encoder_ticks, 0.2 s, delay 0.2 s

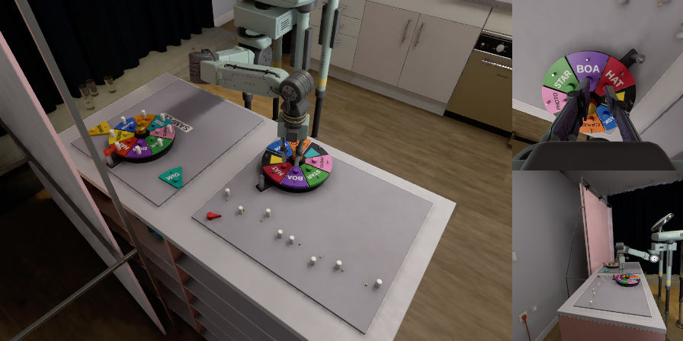R joints -4 109 -81 84 108 -100 64, 583 413 114, 0 0 -100, 47 -88 0, 25. Torso joints 601. Base. Camera 1250 801 855, -54 -43 -72, -61 79 -1
2000,3291,1129,3008,3282,906,2774,25,601,0,0,2048

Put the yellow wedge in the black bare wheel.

2170,3302,1184,3102,3315,885,2787,31,600,0,0,2048
